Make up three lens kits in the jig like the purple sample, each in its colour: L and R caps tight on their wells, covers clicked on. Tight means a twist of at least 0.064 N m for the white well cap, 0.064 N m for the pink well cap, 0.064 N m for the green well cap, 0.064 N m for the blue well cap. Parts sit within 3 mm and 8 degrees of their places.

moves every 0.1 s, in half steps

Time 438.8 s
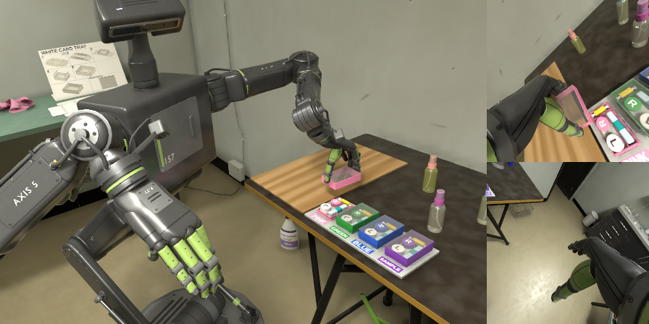C526 R470593358499600500585501448096t515488623i521606624m504606625r487607622l472604602e389586351 L558633488502600500412502453091t515507624i521400626m504401625r488402622l473404607e541570554

L456522400500488500500e549508368
L467524425500490500500
L481522456t498489502m501505501r500502500
L491518480
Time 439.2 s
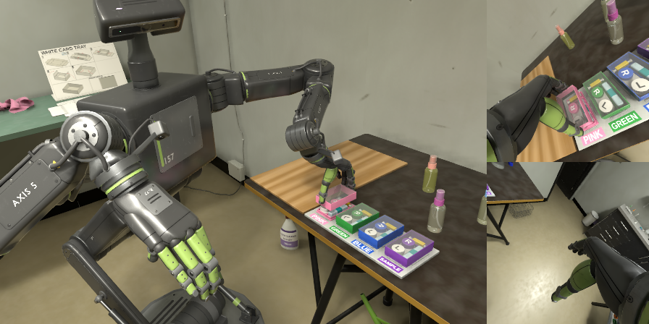C526 R470593358499600501585501448096t515488623i521606624m504606625r487607622l472604602e388586351 L552638474502600501415502448091t515507624i521400626m504401625r488401622l473404607e548573532

L497512494
L499506501
hold
hold
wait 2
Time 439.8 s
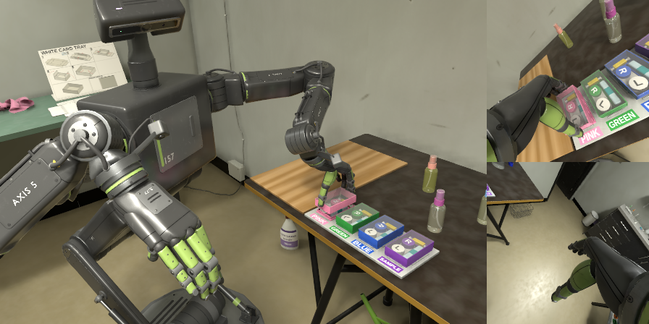C526 R470593358499600501585501448096t515488623i521606624m504606625r487607622l472604602e388586351 L552640473502600500415502448093t514509624i521400626m504401626r488401621l473404607e549574531

Lt500488502i500504501m500505500
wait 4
L499500504
hold
Lt501488503
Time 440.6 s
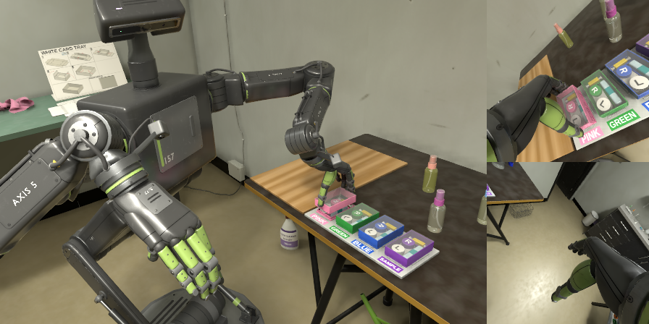C526 R470593358499600501585501448096t515488623i521606624m504606625r487607622l472604602e388586351 L552640474502600500415502448093t515509624i521400626m504401625r488401621l473404607e549574531

hold
hold
L500500503500496500500
L503502503501494501500
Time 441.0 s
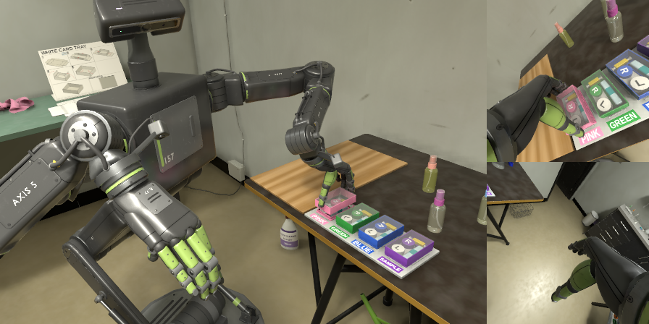C526 R470593358499600501585501448096t515488623i521606624m504606625r487607622l472604602e388586351 L552640474502600500415502447093t516509624i521400626m504401625r488401621l473404607e549574531

L503504503
L501506501
L499510501
L499514501t498488502m499505500r500503501
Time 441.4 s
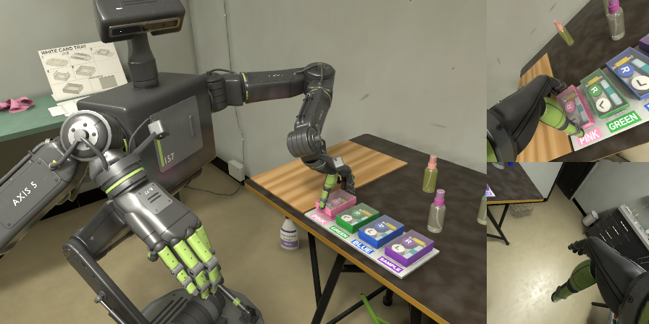C526 R470593358499600501585501448096t515488623i521606624m504606625r487607622l472604602e388586351 L553642474501600501416501446093t516509624i521400626m504401625r488401621l473404607e549575531

L500516503
L500514503
L499508501
L499506501r500502500
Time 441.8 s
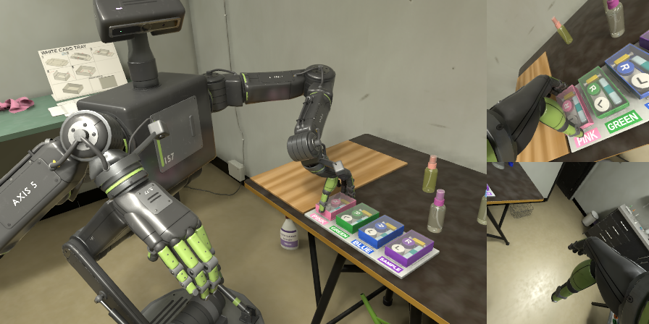C526 R470593358499600501585501448096t515488623i521606624m504606625r487607622l472604602e388586351 L553645474501600501416502446094t515509624i521400626m503401625r487401622l473404607e549577530

hold
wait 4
Lt500494501i500503500m500502500r500501500l500499500
Lt501500500i500501500m500501500r500500501l500499500
Lt500502499i500498499m500498500r500498500l500498499
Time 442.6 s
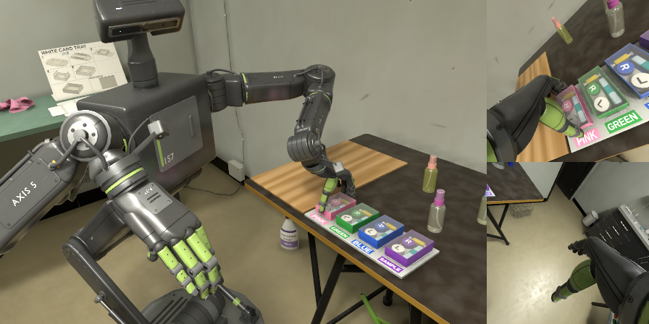C526 R470593358499600501585501448096t515488623i521606624m504606625r487607622l472604602e388586351 L553645474501600501416501446095t515510623i521400626m503401625r487400622l472403606e549577530

Lt500504499i500495499m500496500r500496500l500497499
Lm500495500r500495500l500496498
Lm500495500r500494500l500495497
Ll500494497
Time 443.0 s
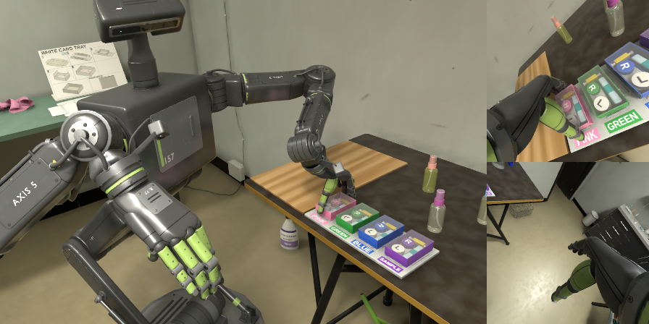C526 R470593358499600501585501448096t515488623i521606624m504606625r487607622l472604602e388586351 L553646474501600501416501446096t515514622i521395624m503395625r487395622l473400604e549577530

Lt500499500m501498500
L499492501
L499484501
L500474503i500499500
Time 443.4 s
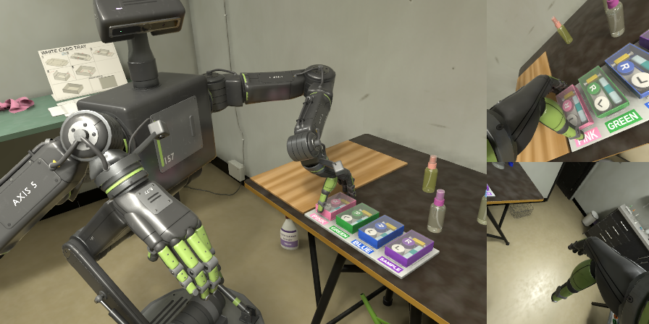C526 R470593358499600501585501448096t515488623i521606624m504606625r487607622l472604602e388586351 L552645474501600501416501446096t515513623i521395624m504394625r487393622l472395602e549577530

L501464501e499470501
L500462500e500462500
L499468501e499470499
L499480501e499478496
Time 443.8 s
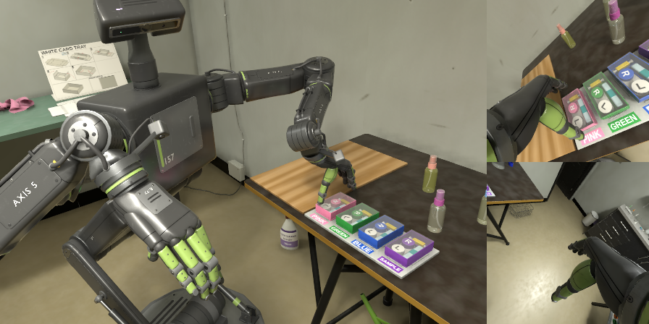C526 R470593358499600501585501448096t515488623i521606624m504606625r487607622l472604602e389586351 L553638474501600501416501446096t515513622i521395625m504394625r487393622l472395602e549570531

hold
hold
hold
Lt503498501i500497499
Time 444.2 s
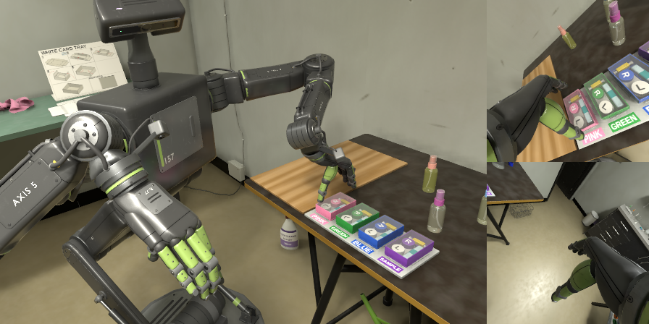C526 R470593358499600501585501448096t515488623i521606624m504606625r487607622l472604602e388586351 L553636474501600501416501446096t515513622i521395625m504394625r487393622l472395602e549569530

Lt528481503i501491496m500494499r500499499l499500500
Lt554451493i503475486m500480496r499489496l498497498
Lt556423473i505468478m500466488r497475488l494491494
Lt524411455i505471478m500467484r496471483l491486488
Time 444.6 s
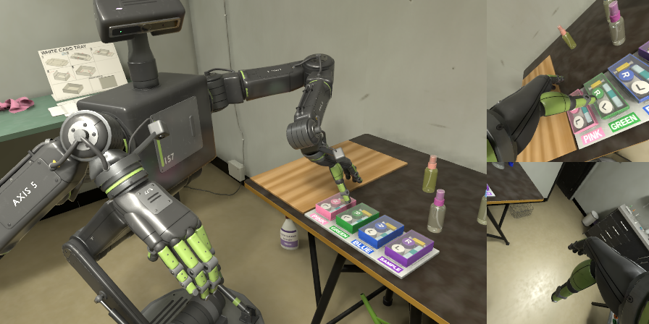C526 R470593358499600501585501448096t515488623i521606624m504606625r487607622l472604602e388586351 L553636474501600501416501446071t577454609i524370611m504366618r485375614l468389598e549569530

Lt489428458i503484485m500479486l491486486
Lt477459475m500490491r498490492l493490488
Lt488487492i500499499m500494495r499495495l496494493
Lt496503504i495515512m500512509r500502502l498497497
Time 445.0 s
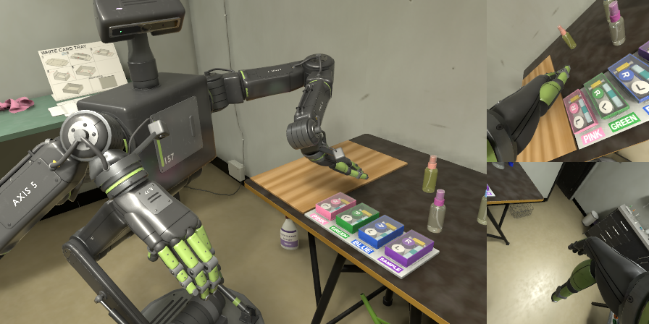C526 R470593358499600501585501448096t515488623i521606624m504606625r487607622l472604602e388586351 L553636474501600501416501446028t560399576i526363604m504349605r483359602l460379588e549569530

Lt495517511i491546524m499558520r501533517l501514510
Lt485530512i492573521m501597494r505581508l508554516
Lt474540504i497571507m502585459r507593468l515578489
Lt469540494i500543498m502546453r506563449l515563462
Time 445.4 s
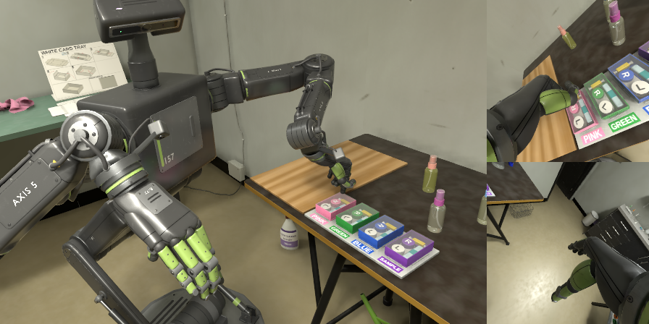C526 R470593358499600501585501448096t515488623i521606624m504606625r487607622l472604602e388586351 L553636474501600501416501446000t539433587i517442627m505452592r489453595l469449593e549569530

Lt479527494l512528461
Lt489513496i500506498
Lt493503497i500502499m501501495r500500494l501501494
L500500503t497501499r500499496l500500496
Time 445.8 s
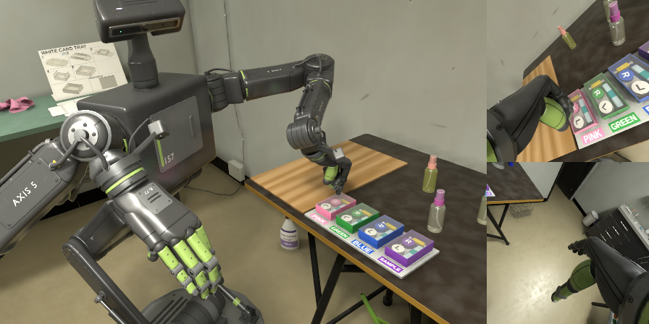C526 R470593358499600501585501448096t515488623i521606624m504606625r487607622l472604602e388586351 L553636474501600501416501446000t524454582i517451625m506457577r490461569l478462563e549569530

L497504506t497501499
L496508507499500501500i500499500
L496508507
L497506506i500498501
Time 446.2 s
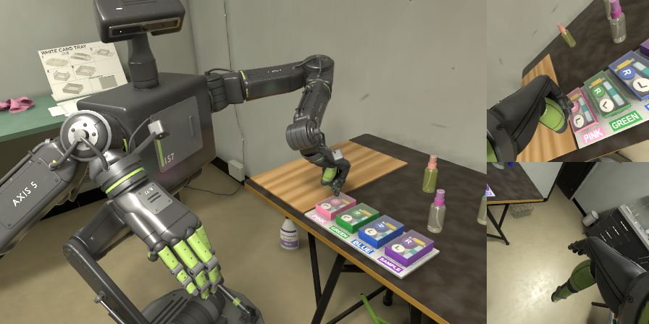C526 R470593358499600501585501448096t515488623i521606624m504606625r487607622l472604602e388586351 L552638475501600500416501446000t521456581i518454624m506457574r490460566l478462560e549570531

hold
hold
hold
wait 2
L499506501
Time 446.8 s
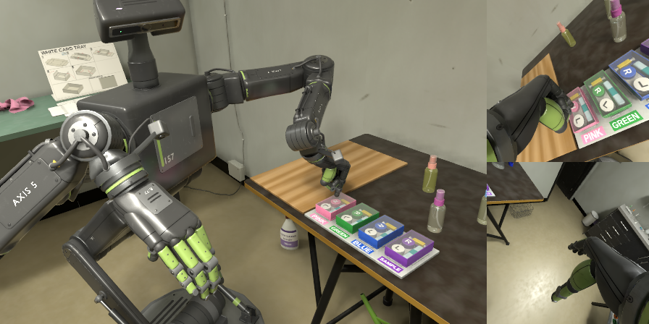C526 R470593358499600501585501448096t515488623i521606624m504606625r487607622l472604602e388586351 L552638475501600500416501446000t521456581i517452625m506457574r490460566l478462560e549570531

L499512501
L499514501
L499514501
L500512500
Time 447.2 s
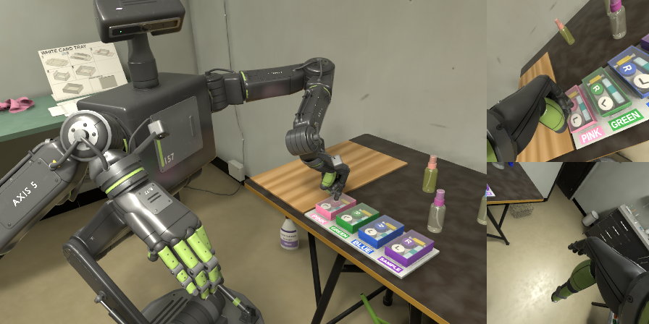C526 R470593358499600501585501448096t515488623i521606624m504606625r487607622l472604602e388586351 L552642475500600500416501446000t521456581i517452625m506457574r490460566l478462560e549572531

L501512501
L499514501
L497520503499500501500
L497524503
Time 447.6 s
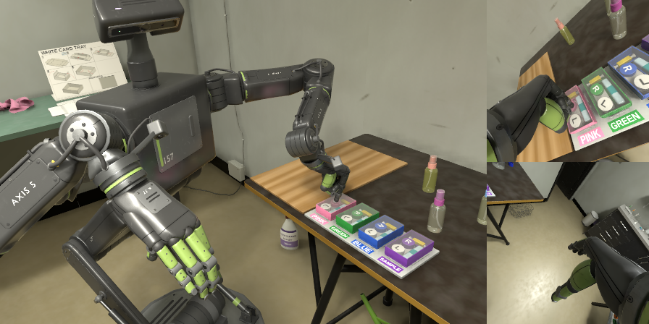C526 R470593358500600501585501448096t515488623i521606624m504606625r487607622l472604602e388586351 L552642475502600500416501445000t521456581i518453624m506457574r490460566l478462560e549573531

L499528501
L497532500i499498501
L497536500i499497501
Li499496501
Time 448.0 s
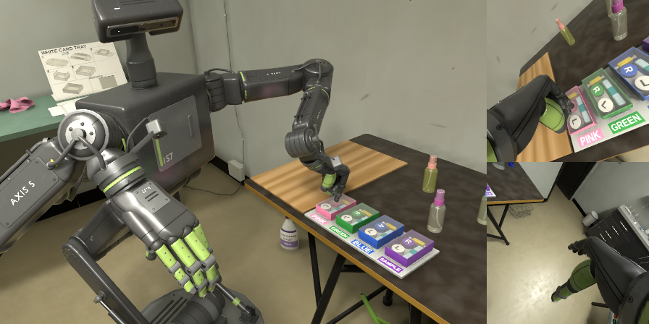C526 R469593359500600501585500448096t515488623i521606624m504606625r487607622l472604602e388586351 L552643475503600499416502445000t521456581i518455623m506457574r490460566l478462560e549573531

hold
hold
Li498492503
hold
L494526500i498491503
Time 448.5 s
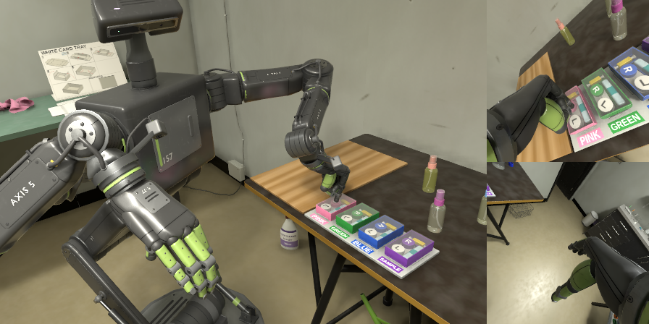C526 R469593358500600501585501448096t515488623i521606624m504606625r487607622l472604602e389586351 L552643475503600499416502445000t521456580i518455624m506457574r490460566l478462560e549573531

L496516501i499494502
L497502500i499494502
L499490501
L503480494i499495501e500484492
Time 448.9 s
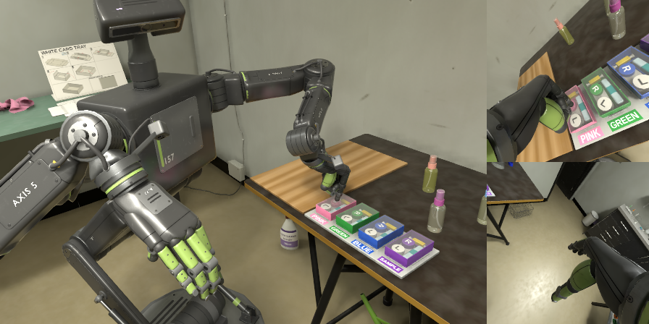C526 R470593358499600501585501448096t515488623i521606624m504606625r487607622l472604602e388586351 L552642475501600500416500446000t521455581i517449625m506457574r490460566l478462560e549573531

L510474484i499500500
L521480467i500503499
L534488452
L538496445
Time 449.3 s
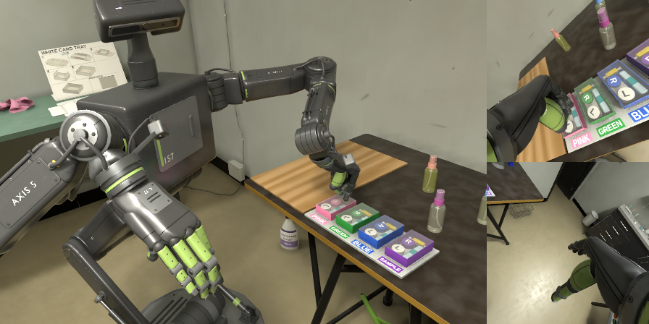C526 R470593358499600501585501448096t515488623i521606624m504606625r487607622l472604602e388585351 L556638468500600500416500446000t521455581i517451625m506457574r490460566l478462560e549570526

L537502449i500501500
L527508465
L514512480
L504514493
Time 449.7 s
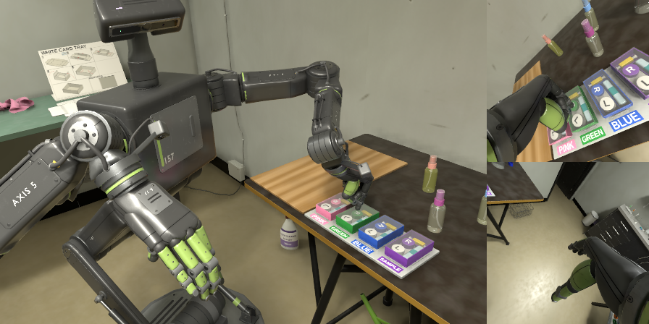C526 R470593358499600501585501448096t515488623i521606624m504606625r487607622l472604602e388585351 L562640459500600500416500446000t521455581i517453624m507457574r490460566l478462560e550572518

L501514501e500500497
L500512503
L499512501
L499514501
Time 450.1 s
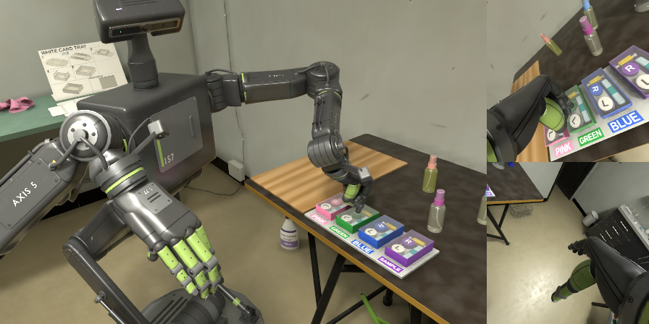C526 R470593358499600501585501448096t515488623i521606624m504606625r487607622l472604602e389586351 L563642459501600500416501446000t521456580i517454624m506457574r490460566l478462560e550572518

L499520501
L499524501i500498501
L497530503
L497534503i499497501
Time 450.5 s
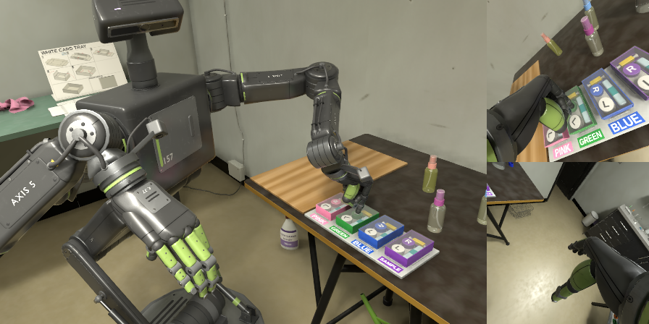C526 R469593359500600501585501448096t515488623i521606624m504606625r487607622l472604602e389586351 L563643460502600499416502445000t521456581i518455623m507457574r490460566l478462560e550573518

L497536500i499495502
L496536499501502504500i499494502
L496536499
hold
Li499494502
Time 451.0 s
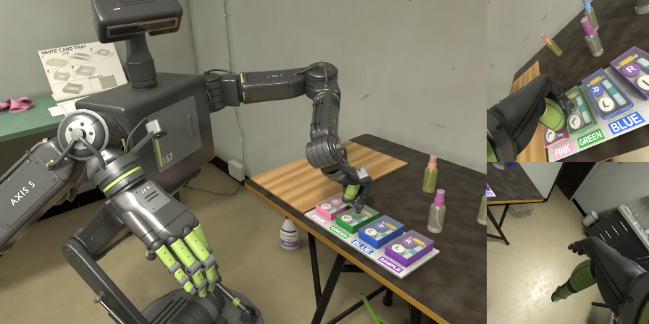C526 R469593359500600501585501448096t515488623i521606624m504606625r487607622l472604602e389586351 L563643459503600499416502445000t521456580i518456623m507457574r490460566l478462560e550573518

Li499493502
L497528500
L496516499
L497502500i499493502
L499490499i499492502
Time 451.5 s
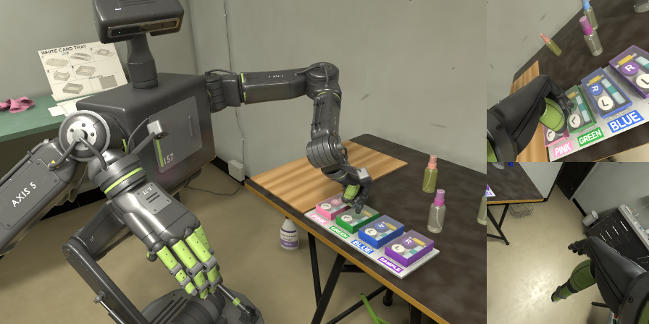C526 R470593358499600501585501448096t515488623i521606624m504606625r487607622l472604602e389586351 L562642459501600500416501446000t521456580i517453624m507457574r490460566l478462560e550573518

L504480493i499492502
L510472484i499496501
L520478469i500499500
L531486452i500501500e497492458
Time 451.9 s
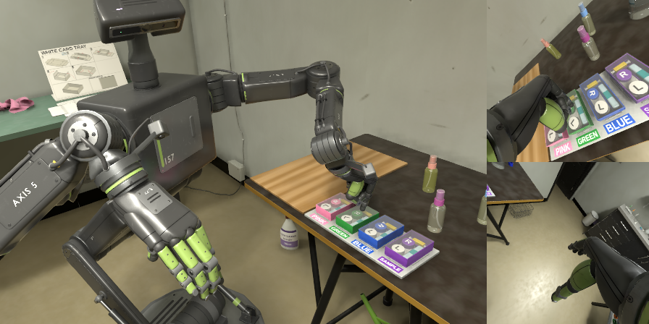C526 R470593358499600501585501448096t515488623i521606624m504606625r487607622l472604602e389586351 L565638455501600500416500446000t521456581i517452625m507457574r490460566l478462560e550571515

L537496443e494496443
Re500500500 L535502448
L524510465
L514512480
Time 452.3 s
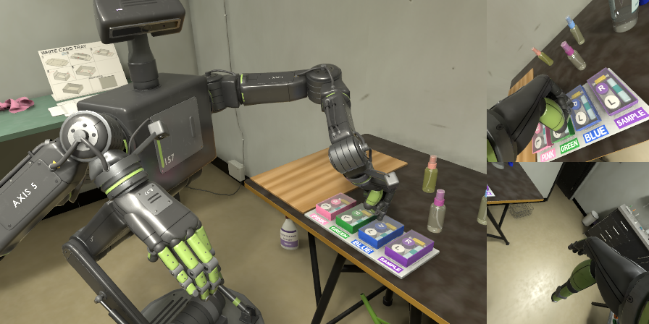C526 R470593358499600501585501448096t515488623i521606624m504606625r487607622l472604602e389586351 L572639444500600500416500446000t521455581i517452625m506457574r490460566l478462560e548571504

L504514496i500501500
L501512501
L500512503
L499512501
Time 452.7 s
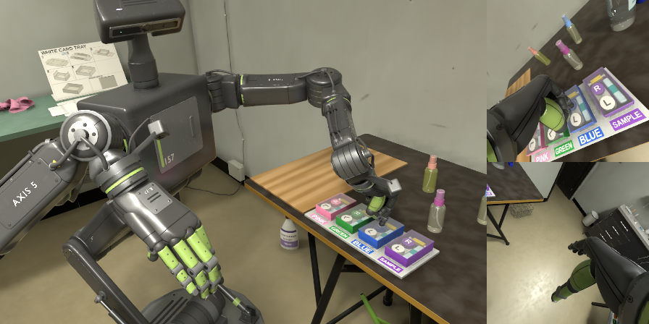C526 R470593358499600501585501448096t515488623i521606624m504606625r487607622l472604602e388586351 L573642443500600500416500446000t521456581i517453624m507457574r490460566l478462560e548573503

L499514501
L499520501i500498501
L499524501
L497530503
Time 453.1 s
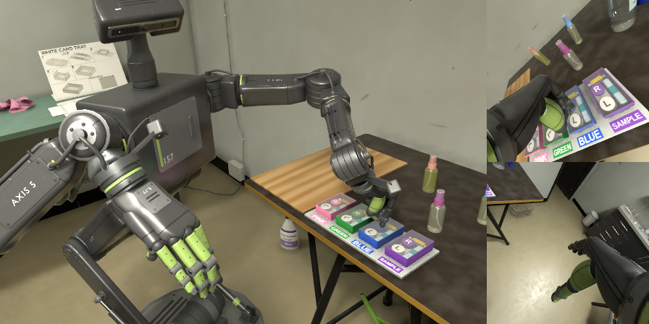C526 R469593358500600501585501448096t515488623i521606624m504606625r487607622l472604602e389586351 L573642443502600500416501446000t521456580i518455624m507457574r490460566l478462560e548574503

L496534501i499496501
L496536499
L496536499i499496502
hold
